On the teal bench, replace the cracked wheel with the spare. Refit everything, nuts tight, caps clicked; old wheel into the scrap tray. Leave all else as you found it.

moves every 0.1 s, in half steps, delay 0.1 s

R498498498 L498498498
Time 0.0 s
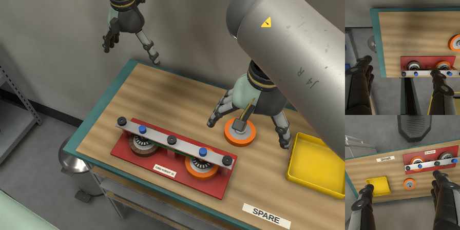C555 R530627327500600499413500550126t500425645i523574647m500574647r477574647e538545252 L464639402500600501587500450126t500576645i523426647m500426647r477426647e398557364

Li500498499r500498499
Li500490495r500490495
Li500486493r500486493
Li500480489r500480489
Li500485491r500485491
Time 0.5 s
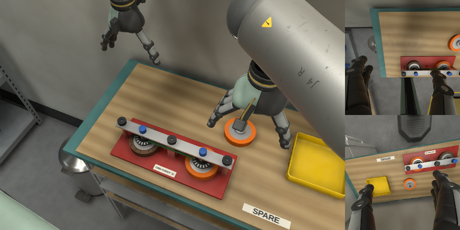C555 R530627327500600499413500550126t500425645i523574647m500574647r477574647e538545252 L464639402500600500587500450126t500576645i523415641m500426647r477415641e398556364

Li500487491r500487491
Li500491493r500491493
hold
hold
Ri500503499r500503499
Ri500511495r500511495
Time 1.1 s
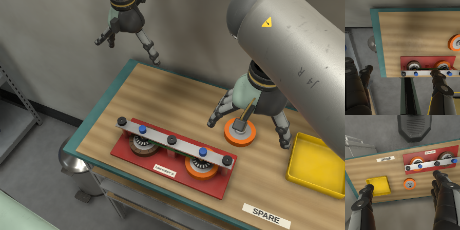C555 R530627327500600499413500550126t500425645i523574647m500574647r477574647e538545252 L464639402500600500587500450126t500576645i523398630m500426647r477398630e398556364

Ri500517491r500517491
Ri500521487r500521487
Ri500516489r500516489
Ri500511492r500511492
Ri500507495r500507495
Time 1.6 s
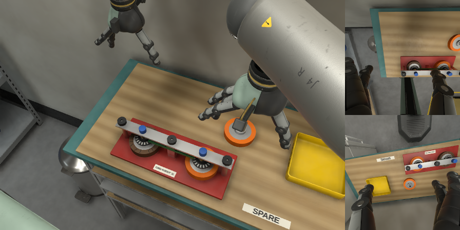C555 R530627327500600499413500550126t500424645i523596634m500574647r477596634e538545252 L464639402500600500587500450126t500576645i523398630m500426647r477398630e398557364

hold
Ri500502498r500502498
L504502488500494500500t500496500m500504500
Ri500501499r500501499 L511508473500482500500t500493500m500507500
Ri500502498r500502498 L524514453500468500500t500490500m500510500
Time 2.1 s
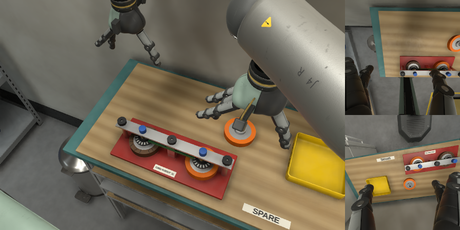C555 R530627327500600499413500550126t500424645i523599632m500574647r477599632e538545252 L465639400500600500589500454126t500573645i523398630m500429647r477398630e398557364

L537520434500458500500t500490500m500510500e521504497
Ri500504496r500504496 L544526423500450500500t500491500m500511500e529506494
Ri500504496r500504496 L545528419500448500500t500492500m500511500
L545530419500448500500t500494500m500511500e537516497
L544534421500448500500t500494499m500511500e541512491
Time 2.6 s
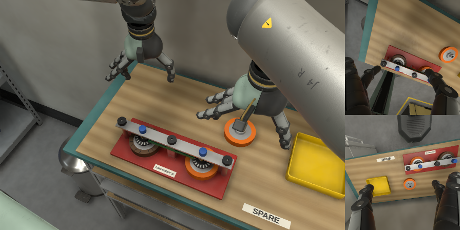C555 R530627327500600499413500550126t500424645i523600632m500574647r477600632e538545252 L476646382500600500600500495097t500560646i523398630m500445647r477398630e403559364

L542538425500450500500t500494499m500511500
L539542430500452500500t500493499m500511500
L529540445500462500500t500492500m500511500
L517536464500476500500t500491500m500512500
L506524483500488498500t500491500m500512500
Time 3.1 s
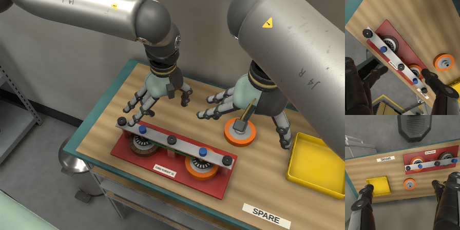C555 R531627327500600499413500550126t500424645i523600632m500574647r477600632e538545252 L487657364499600500594501535072t500551645i523398630m500462647r477398630e414565363

L499510494t500491500m500505500
R494498499 Lt500491500m500505500
Lt500491500m500504500
Lt500490500
Lt500489500
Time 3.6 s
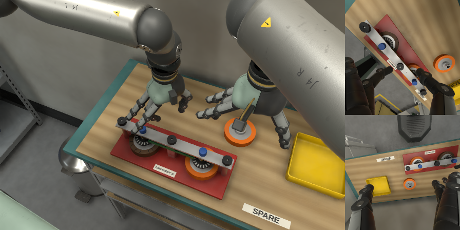C555 R530627327500600499413500550126t500424645i523600632m500574647r477600632e538545252 L487660363500600501592500539050t500539645i523398630m500472647r477398630e415567363

Lt500495499m500509498
L494496499t500485496i500502502m500524492r500502502
Lt500498500i500499499m500499500r500499499
L496498498t500499501
hold
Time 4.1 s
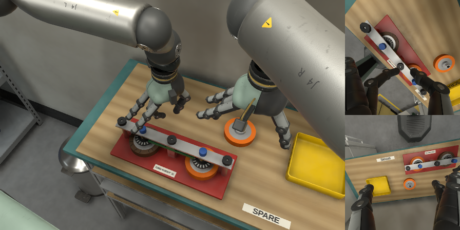C555 R530627327500600499413500550126t500424645i523600632m500574647r477600632e538545252 L487659363500600501592500538026t500527644i523399631m500483644r477399631e415567364

Li500498498r500498498
hold
R496490499e499492506 L496490499e504492499
R496476499e499478506 L496476499m500499500e504478499
R496460498e499464506 L496460499e504464499
R496450498e497456506 L496452498e502458498
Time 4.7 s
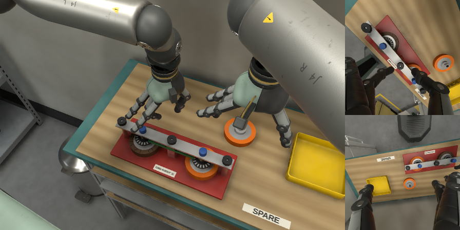C555 R530625327500600499413500550126t500424645i523600632m500574647r477600632e538543252 L487657363500600501592500538038t500529645i523399631m500474647r477399631e415565363

R496444499e495454505 L496446498e502454496
R496452499e497458506 L496452498e504460499
R496458499e499460506 L498458500e504462501
R498458500e499460506 L498458500e504462501
R498460500e499460506 L496458499e504462501
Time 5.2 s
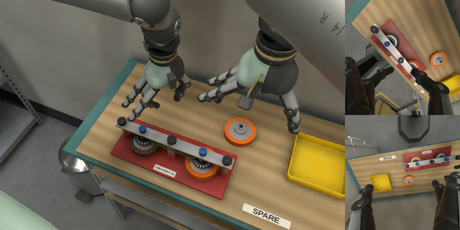C555 R530612327500600500413500550126t500424645i523600632m500574647r477600632e537531252 L487644363500600501592500538038t500529645i523399631m500473647r477399631e415552363

R496458498e499458506 L496458499e504460501
R494456497e499458506 L494458499e504460501
R496456498e499460506 L496456498e504460499
R496460499e501462506 L496460498e504464499
R496470499e505466509 L496470499e506470503
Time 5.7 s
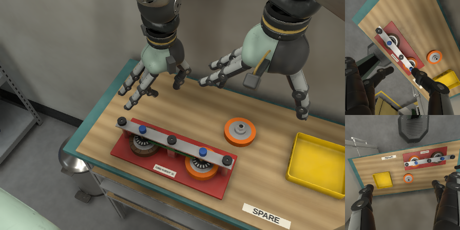C555 R530601327500600499413500550126t500424645i523600632m500574647r477600632e537519252 L487633363500600501592500538038t500529645i523399631m500473647r477399631e415541363

R496484499e505478509 L496484499e506482503
hold
hold
hold
hold
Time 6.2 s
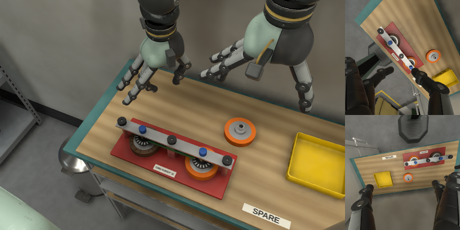C555 R530597327500600499413500550126t500424645i523600632m500574647r477600632e538515252 L487629363500600500592500538038t500529645i523399631m500473647r477399631e415536363

hold
B499498506
L498498500 B497492520
B494485536
B491480550
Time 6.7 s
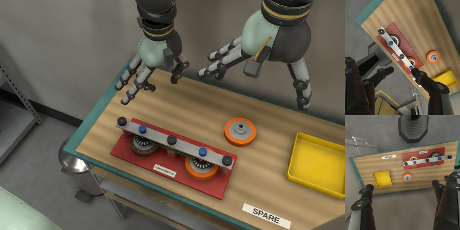C555 R529597329500600499412500548126t500424645i523600632m500574647r477600632e539515254 L485629364500600500591500541038t500529645i523399631m500473647r477399631e413536362

B490476561
L497496494500500500500 B490474566
L498498498 B490474565
B490477557
B492482548
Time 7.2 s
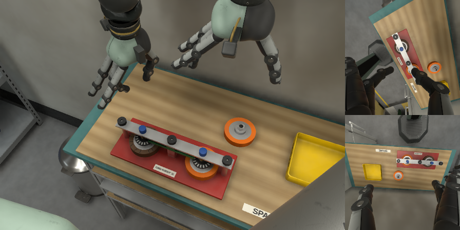C555 R519597340500600499404500527126t500424645i523600632m500574647r477600632e544515270 L468629364500600500580500560038t500529645i523399631m500473647r477399631e398536348

B495488533
B498494516
hold
hold
hold
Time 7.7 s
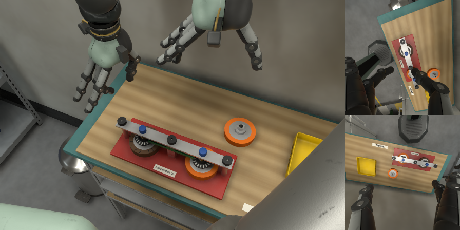C555 R513597346500600499401500517126t500424645i523600632m500574647r477600632e545514278 L460629364500600500573500568038t500529645i523399631m500473647r477399631e392536340

hold
hold
hold
R498498498
R502494496500502500500
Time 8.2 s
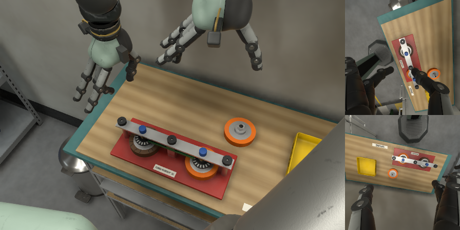C555 R513597345500600499401500517126t500424645i523600632m500574647r477600632e546515278 L460629364500600500573500568038t500529645i523399631m500473647r477399631e392536340

R509490495502504500500
R515488492504506502500
R522486489504508502500
R526482487504510502500e509498477
R530480488503512504500e512496471
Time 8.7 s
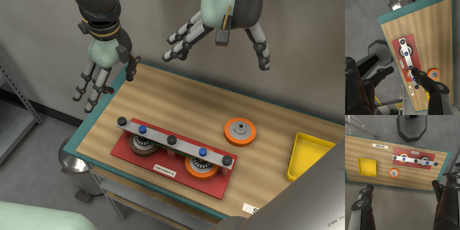C555 R516595345499600501402498521126t500424645i523600632m500574647r477600632e548515274 L460629364500600500573500568038t500529645i523399631m500473647r477399631e392536340

R530480484505512505500e516500468
R535478480505514507500e521504462
R539478477505516507500e521506460
R541480475505516507500e524508457
R542482473507514509500e524512455
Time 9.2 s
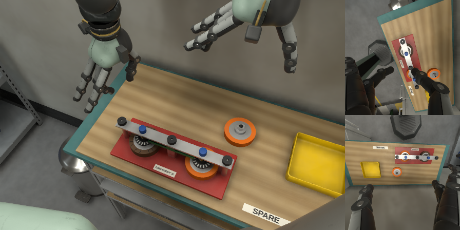C555 R526590340493600506406492533126t500424645i523600632m500574647r477600632e554516263 L460629364500600500573500568038t500529645i523399631m500473647r477399631e392536340

R542482471507514509500e525516449
R542486469507514509500e524518451
R544490467507514509500e525522449
R545496465507512509500e525526449
R543502463507508509500e523528448
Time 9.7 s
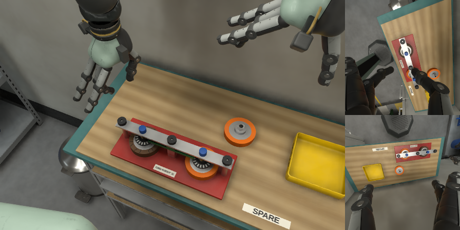C555 R539586333485598514413480545126t500424645i523600632m500574647r477600632e562521248 L460629364500600500573500568038t500529645i523399631m500473647r477399631e392536340

R543506465507506507500e520530450
R541512465507504507500e520532454
R537518464507502507500e520536454
R533524466507500507500e519538458
R528530467507498507500e519544462
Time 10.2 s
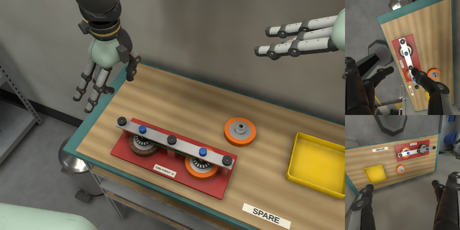C555 R551589324478595522417470547126t500424645i523600632m500574647r477600632e568531233 L460629364500600500573500568038t500529645i523399631m500473647r477399631e392536340

R524534471507496505500e518546466
R515538474507494507500e518548472
R507542477507490507500
R498544482507488507500
R489546489507486507500e517556492
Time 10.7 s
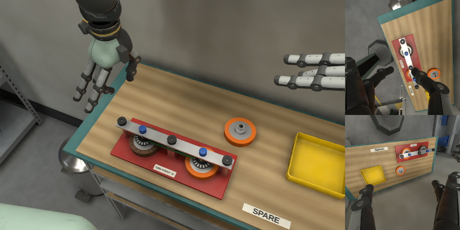C555 R557599317470591528417460540126t500424645i523600632m500574647r477600632e574545223 L460629364500600500573500568038t500529645i523399631m500473647r477399631e392536340

R481546494507484507500e518558500
R474546497507480507500e519560506
R467544502507478505500e519556512
R461542505507476505500e518556520
R453540508507474505500e517554526
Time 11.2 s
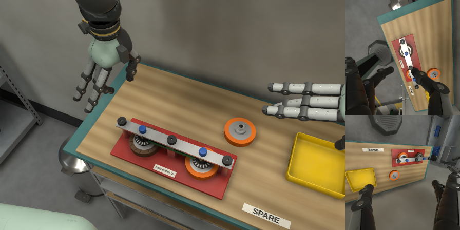C555 R552612317459587528415452523126t500424645i523600632m500574647r477600632e578560222 L460629364500600500573500568038t500529645i523399631m500473647r477399631e392536340

R448536512510472503500e514550532
R446534513510470501500e513544538
R442530513508468499500e512536546
R442526513508468497500e512530550
R444522511509468495500
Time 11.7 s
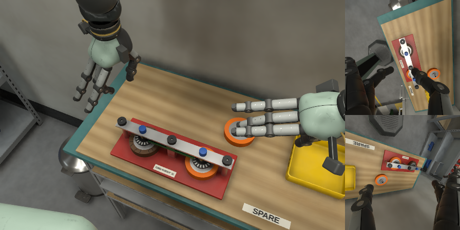C555 R538622320450583522414449495126t500424645i523600632m500574647r477600632e582572230 L460629364500600500573500568038t500529645i523399631m500473647r477399631e392536340

R444518511509466493500
R447516507509466493500e503510553 Le506504501
R451516506509466491500e502500549
R451514506510464487500e501492555
R457512505508466487500e499488554
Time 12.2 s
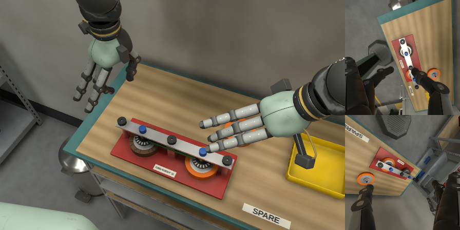C555 R525628323449585513418456465126t500424645i523600632m500574647r477600632e583576243 L460629364500600500573500568038t500529645i523399631m500473647r477399631e392537340

R466510502508468487500e496486548
R472508498508468485500e497476542
R478508495506470485500e493470541
R484504496506474485500e491472537
R489504495504474482500e491472539
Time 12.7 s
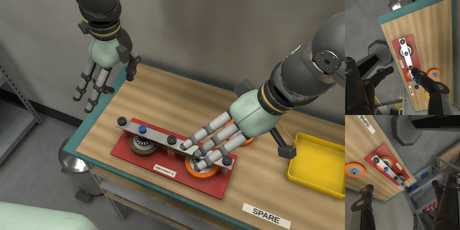C555 R517631324458591505428470438126t500424645i523600632m500574647r477600632e582571255 L460629364500600500573500568038t500529645i523399631m500473647r477399631e392537340

R495504495504476482500e489470535
R501504496504478482500e491464527
R505502495504478482500e489462523
R509498493502480482500e489462521
R511498491502482482500e488464519
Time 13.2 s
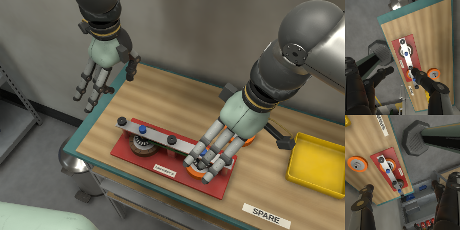C555 R517633323473596501440483422126t500424645i523600632m500574647r477600632e580562262 L460629364500600500573500568038t500529645i523399631m500473647r477399631e392537340

R513498494502484482500e488464517
R513496494502488484500e488468513
R515496494502488486500e489468509
R515496494502488488500e489470505
R515494494502490488500e489474507
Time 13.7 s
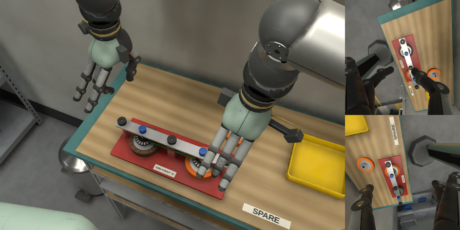C555 R522633321487599500450493413126t500424645i523600632m500574647r477600632e577553265 L460629364500600500573500568038t500529645i523399631m500473647r477399631e392537340

R513494494500492488500e491476507
R511494495499494490500e491478507
R511496495501496492500e492482503
R509494495501496492500e496486501
R506496497501496494500e493488505
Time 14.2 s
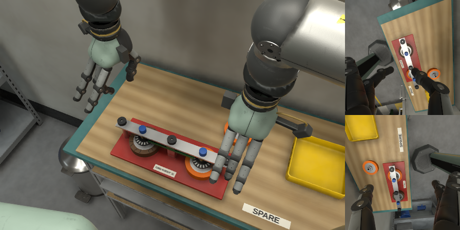C555 R526632320497600499456498410126t500424645i523600632m500574647r477600632e575547265 L460629364500600500573500568038t500529645i523399631m500473647r477399631e392537340

R504496497
R500496498500500498500
R498498498
hold
hold
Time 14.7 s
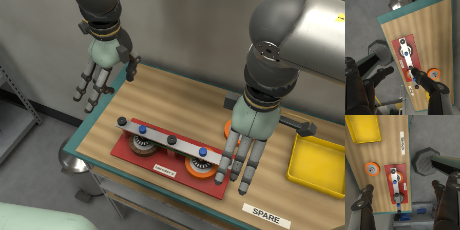C555 R528631320500600500458500409126t500424645i523600632m500574647r477600632e574546265 L460629364500600500573500568038t500529645i523399631m500473647r477399631e392537340

hold
hold
R496496498
R494496497
R494496497
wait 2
R489512507500494500500t500501500i500503497m500499500r500503497 L500520498
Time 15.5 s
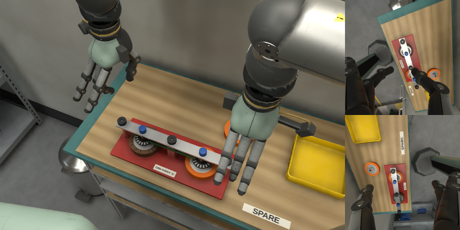C555 R528631320500600500458500409126t500424645i523600632m500574647r477600632e574545265 L460629364500600500573500568038t500529645i523399631m500473647r477399631e392537340

R482530516498490500500t500505500m500495500 L504546499
R474550529498486500500t500508500m500492500 L510572499498500502500
R469564540498480500500t500510500i500503497m500490500r500503497 L512590502
R466570544498478500500t500510500m500490500e468506579 L514598500498502502500
R464572544498478500500t500509500m500490500 L514598498498502502500
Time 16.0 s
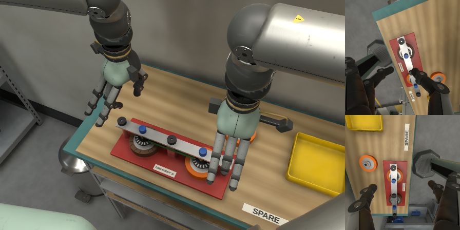C555 R522643327500600497470497405112t500434645i523599632m500564647r477599632e570546277 L463646365499600499573502568038t500529645i523399631m500473647r477399631e397546343

R463572540498478502500t500507499m500490499e472536575 L515596496498500502500
R465572538500478502500t500506499m500489499e473552571 L513590496498500502500
R469574536500480500500t500506500m500489500 L511572495
R469570534500482500500t500507500m500489500e470552559 L506550497
R477556525500488500500t500508500m500489500e481552542 L502526498
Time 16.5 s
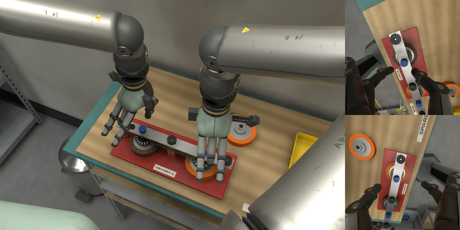C555 R513664339500600495490495401086t500444645i523599632m500548646r477599632e561555297 L467670364496600496574505567038t500529645i523399631m500473647r477399631e407562346

R484538514500492500500t500509500m500489500e489536525
R491518505t500509500m500488500e492514513
Rt500509500m500488500e498502504
Rt500509500m500495500
Rt500509500m500495500
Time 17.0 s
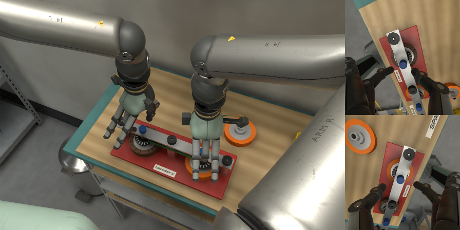C555 R511672342500600494495494400058t500455645i523599632m500531647r477599632e558562303 L468672364497600497574505567038t500529645i523399631m500473647r477399631e408564346

Rt500509500
Rt500510500m500497500
Rm500499500
Rt500510498i500502498m500484496r500502498
Rt500501499i500503497m500500501r500503497 Lt500499500i500498498r500498498
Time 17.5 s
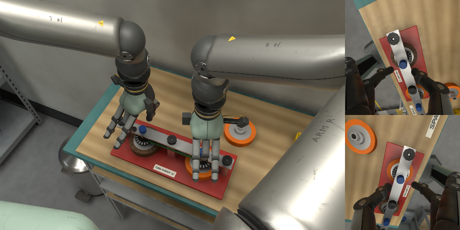C555 R511672342500600494495494400042t500467645i523599632m500527646r477599632e558562303 L468672365497600497574505567038t500529645i523399631m500473647r477399631e408564346

R498504500t500503500m500499501 L496504498t500496500m500504500
R496514501500498500500t500504500i500504496m500503501r500504496 L494514499t500494500m500505500
R496524501 L494522499500500502500m500505500
R498528502t500505500m500499500 L496526498t500494500m500505500
R498524500502500500500t500503499m500493498 L499524496500500500500t500495500m500505500
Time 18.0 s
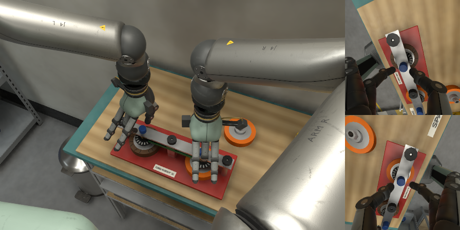C555 R510675343500600494496494400033t500473645i523598633m500523646r477598633e557564304 L467676365496600496574506567029t500524645i523400631m500478647r477400631e408566346

R496518498t500509497i500501499m500484495r500501499 L498518498t500495500m500505500
R497510496t500500501i500505496m500500501r500505496 L496510498t500495500m500505500
Rt500500501m500506502 Lt500499500m500505500
R498498500t500497502i500506494m500509503r500506494 L496500498m500505500
Rt500499501i500503497m500505501r500503497 Lt500490496i500498498m500512495r500498498
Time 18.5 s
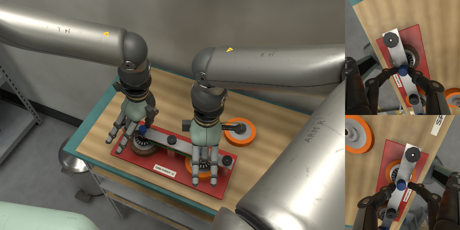C555 R510679343500600495496495400027t500476645i523600631m500520646r477600631e557567305 L467679365496600497574505567019t500520646i523400631m500484647r477400631e409569346

Ri500503497m500502500r500503497 Lt500476489i500501501m500531483r500501501
Lt500465480i500504503m500544467r500504503
Lt500464479i500506505m500546465r500506505
Li500507505r500507505
Li500507505r500507505
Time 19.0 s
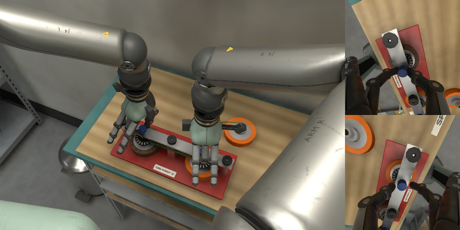C555 R510679343500600495496495400031t500475645i523600631m500523647r477600631e557567305 L467680365496600497574505568014t500518644i523404635m500486646r477404635e409569346

Li500506504r500506504
Li500506504r500506504
hold
L497494496i500504502r500504502
L497490496
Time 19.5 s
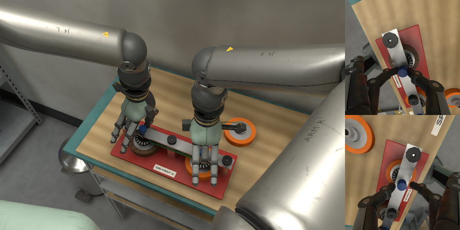C555 R510679343500600495496495400031t500475645i523601631m500523647r477601631e557567305 L467680365497600497573505568014t500518644i523413641m500486646r477413641e409569346

L497486496i500502501r500502501
L497482496i500504502r500504502
L497478496
L496484498
L498488500i500503501m500546465r500503501
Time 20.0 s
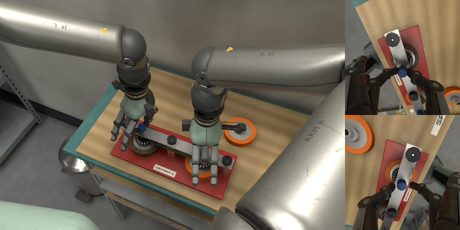C555 R510679343500600495496495400031t500475645i523601631m500523647r477601631e557566305 L467677364496600497574505567013t500516644i523418644m500486646r477418644e408567346

L498490500
L498492500
Li500502501r500502501
hold
hold
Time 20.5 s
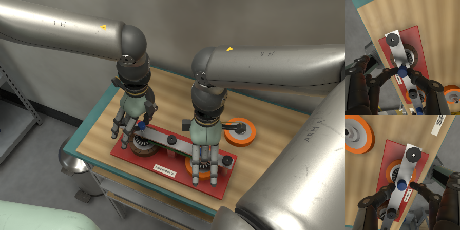C555 R510679343500600495496495400031t500475645i523601631m500523647r477601631e557567305 L467675365496600496574505567013t500517644i523422645m500486646r477422645e408566346

hold
L496494498t500471485i500501500m500541472r500501500
L494488499t500476489m500534480r500502500
L483478504500494500500t500482493i500501500m500527486e490482501
L465470508500488500500t500485494m500523489r500499500
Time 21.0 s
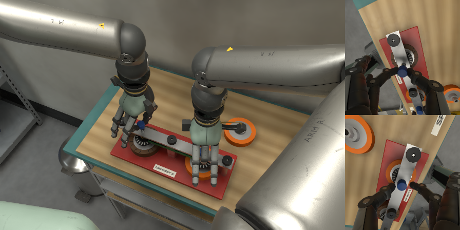C555 R510679343500600495496495400031t500475645i523601631m500523647r477601631e557567305 L467673365496600496573505568014t500517644i523423645m500486646r477424646e408565346

L439468518500478500500t500487495m500520491
L418474526500470500500t500488496i500499500m500518492
L412496529500468500500t500489496m500516493
L414524527500470500500t500490497m500515494
L429556521500474500500m500514494
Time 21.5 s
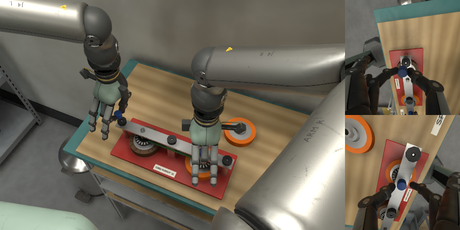C555 R510679343500600495496495400031t500475645i523601631m500523647r477601631e557567305 L448669371497600496555505583015t500518644i523423645m500485646r477423645e392561349

L448578516500480500500t500491497
L466590510500486500500m500513495
L479592505500492500500
L488582500
L494566497
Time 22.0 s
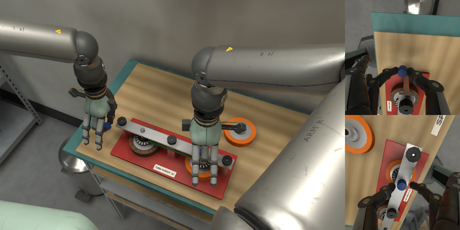C555 R510679343500600495496495400031t500475645i523601631m500523647r477601631e557567305 L437692375498600495543506590015t500518645i523423645m500485646r477423645e384575351

L496546498e516530498
L496532498e514520498
L500518498
L498512498
L498506498
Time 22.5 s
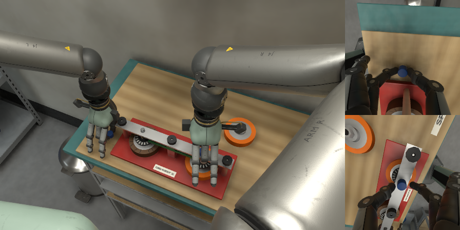C555 R510679343500600495496495400031t500475645i523601631m500523647r477601631e557566305 L437702375498600495543506590015t500518645i523423645m500485646r477423645e387583351

L496504498
hold
hold
R498500498t500504500i500502498m500496500r500502498
R498502498t500506500m500495500 Lt500493498
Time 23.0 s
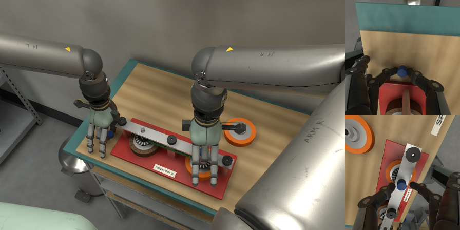C555 R510679343500600495496495400030t500475645i523601631m500523647r477601631e557567305 L437702375498600496543505590015t500517644i523423645m500484646r477423645e387583351

Rt500506500m500495500
Rt500506500m500495500
Rt500500499m500495500
Rm500495500
Rt500503499m500499500
Rt500517494i500501499m500480491r500501499
